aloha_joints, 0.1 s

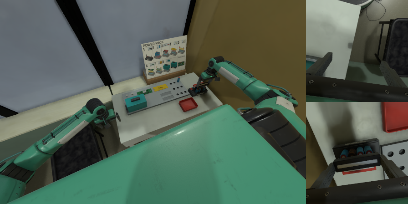R joints 11 66 -14 80 67 -84 2, 492 -658 865, 1 0 -100, 9 100 0, 100. L joints 43 34 -68 110 52 -96 67, 473 122 845, 0 0 -100, 0 100 0, 110. Torso joints 715. Base. Camera 119 -31 1493, 50 -23 -83, -41 -91 0
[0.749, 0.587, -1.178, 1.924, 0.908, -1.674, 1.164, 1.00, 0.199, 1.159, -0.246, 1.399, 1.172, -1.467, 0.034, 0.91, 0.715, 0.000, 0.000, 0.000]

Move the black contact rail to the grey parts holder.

[0.749, 0.587, -1.178, 1.922, 0.908, -1.674, 1.162, 1.00, 0.247, 1.150, -0.261, 1.467, 1.163, -1.535, 0.101, 0.82, 0.715, 0.000, 0.000, 0.000]
